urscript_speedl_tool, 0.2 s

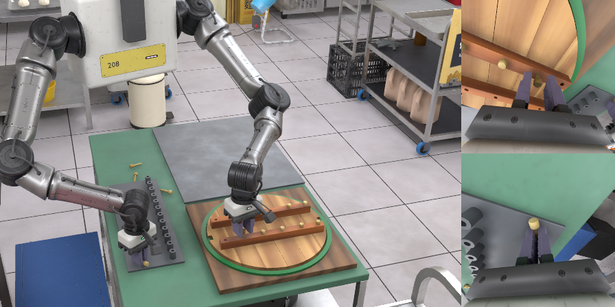R -237 1117 1319, 0 100 0, -68 0 -74, 6. L 49 1052 1371, 0 100 1, -85 1 -52, 24. Base. Camera 1982, 1 51 86, 100 -1 0

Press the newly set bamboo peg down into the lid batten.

speedl(in_tool([0.000, -0.002, -0.114, 0.00, 0.00, 0.00]), a=5) # right
rq_move(254) # right
speedl(in_tool([0.003, 0.037, -0.034, 0.00, 0.00, 0.00]), a=5) # left
rq_move(189) # left
set_base([0.000, 0.000, 0.00])
